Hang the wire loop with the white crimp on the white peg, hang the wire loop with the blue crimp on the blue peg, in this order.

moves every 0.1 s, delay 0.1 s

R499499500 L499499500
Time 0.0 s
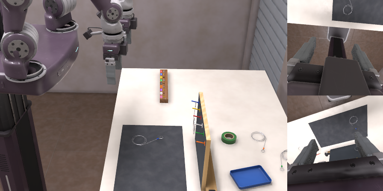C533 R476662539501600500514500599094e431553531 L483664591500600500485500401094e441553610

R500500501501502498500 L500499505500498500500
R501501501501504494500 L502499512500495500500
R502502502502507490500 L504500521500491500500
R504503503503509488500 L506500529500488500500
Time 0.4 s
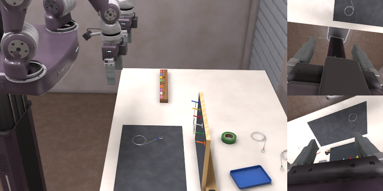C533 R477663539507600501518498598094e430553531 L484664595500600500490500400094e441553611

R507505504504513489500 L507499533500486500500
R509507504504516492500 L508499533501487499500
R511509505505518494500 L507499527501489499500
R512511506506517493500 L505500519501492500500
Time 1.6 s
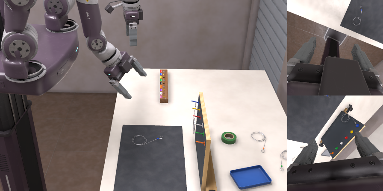C533 R496679548557581512552452571094e444564536 L488664612500600500515500401094e443553617

R511511506511515496500
R510510505512515497500
R510511505512515498500
R510511505512515498500
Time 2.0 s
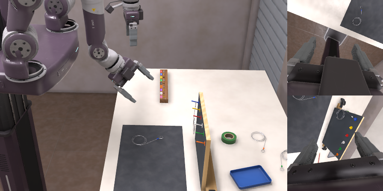C533 R501684550565575512562439549094e451572540 L488664612500600500515500401094e443553617

R510511506512515498500
R510510506513515498500
R509511506513515498500
R509511506513515497500
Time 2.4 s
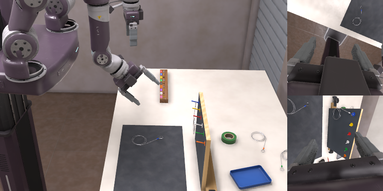C533 R506689553569572511569431521094e455579543 L489664612500600500515500401094e443553617

R510511506513514497500
R509511506513514497500
R509511506513514496500
R510510506513513496500
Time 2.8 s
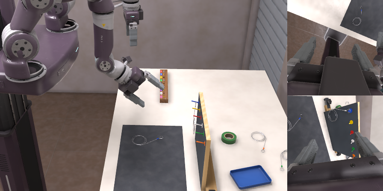C533 R511694556574567509567426492094e459587547 L489664612500600500515500401094e443553617

R510510507513513496500
R510510506514513495500
R509511507514512495500
R509511507514512495500
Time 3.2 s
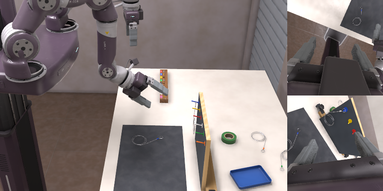C533 R516699559580560507558427465094e462595551 L488664612500600500515500401094e443553617

R509511506514512494500
R510510507515511494460
R510510507515510494460
R510510506515510493460
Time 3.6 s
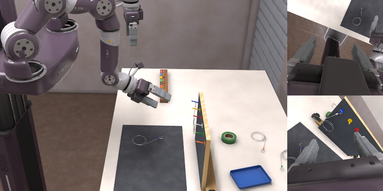C533 R521704562585552505544433440074e464605555 L488664612500600500515500401094e443553617

R509510506515510493487
R509510507516509493500
R509509507516509492500
R509509506516508492500
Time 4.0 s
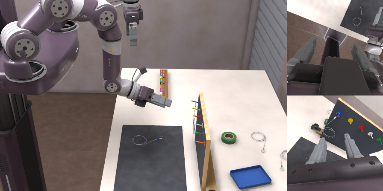C533 R525709565591542503528446421046e464616559 L488664612500600500515500401094e443553617

R509509506516507491500
R509509506516507491500
R509508506515507491500
R510507506515506490500
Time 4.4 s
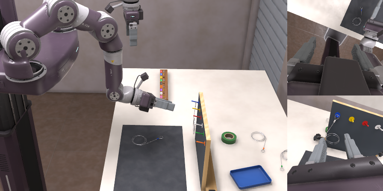C533 R530713568596529501512464408046e464628561 L488664612500600500515500401094e443553617

R513505505515505490500
R517504502513505490500
R518502500510504492500
R514501500508503494500
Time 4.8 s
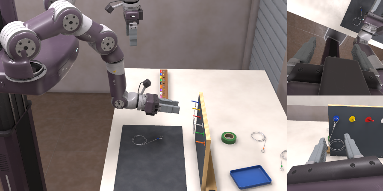C533 R538716569599514497499484401046e463642562 L488664612500600500515500401094e443553617

R508499500505502496500
R502499499
hold
hold
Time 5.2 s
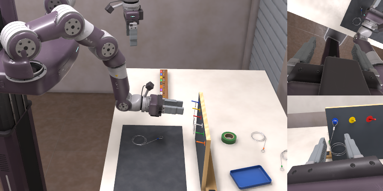C533 R540716569599510496497488401046e463645562 L488664612500600500515500401094e443553617

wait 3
R498499499 L498498498
R498498499
hold
hold
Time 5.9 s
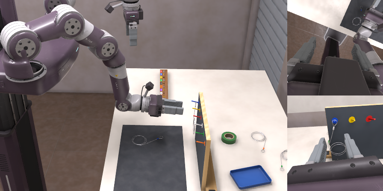C533 R540716569599510496497488401046e463645562 L488663612500600500515500401094e443553617

R501499499
R510500498502500499500
R520501497504500499500
R524502497505500500500
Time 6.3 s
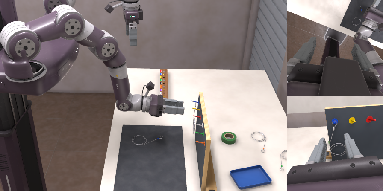C533 R542716569599510496497489401046e464645561 L488663612500600500515500401094e443553617

R524501497505500500500
R519500498
R513500499
hold
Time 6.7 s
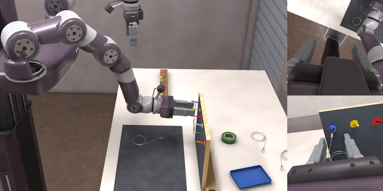C533 R552717568599509496497495400046e467649557 L488663612500600500515500401094e443553617

hold
R499499499
R500499499500500500460
R499499499500500500460
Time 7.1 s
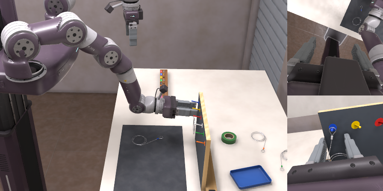C533 R554717568599510496497495400046e467650557 L488663612500600500515500401094e443553617

R499499499500500500474
hold
hold
hold
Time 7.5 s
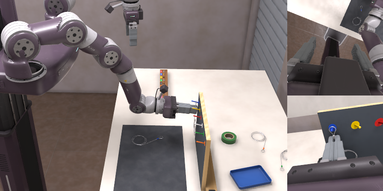C533 R554717568599510496497495400004e467650557 L488663612500600500515500401094e443553617

hold
hold
hold
R492496500
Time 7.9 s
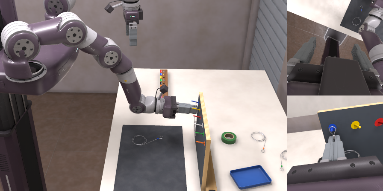C533 R554717568599510496497495400004e467650557 L488663612500600500515500401094e443553617

R486493500
R480491500
R477492497
R480494485498500499500
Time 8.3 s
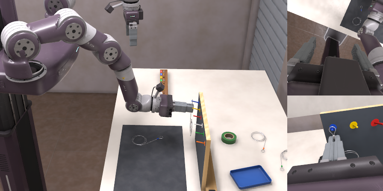C533 R549715568599510497497495400004e466646558 L488663612500600500515500401094e443553617

R485495471497500499500
R491497459496500500500
R496498453495500500500
R497499451494500500500
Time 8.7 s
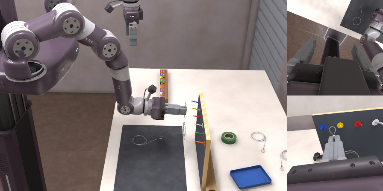C533 R542713558599510496497490400004e467642553 L488663612500600500515500401094e443553617

R496499452494500500500
R497498455494500499500
R498499460495500499500
R504500472497500500500
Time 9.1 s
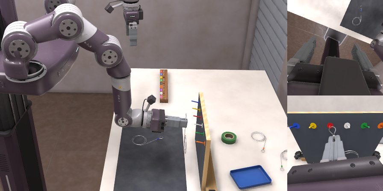C533 R541713535599510496498480402004e470641535 L488663612500600500515500401094e443553617

R509502486
R507502495
R502500500
hold
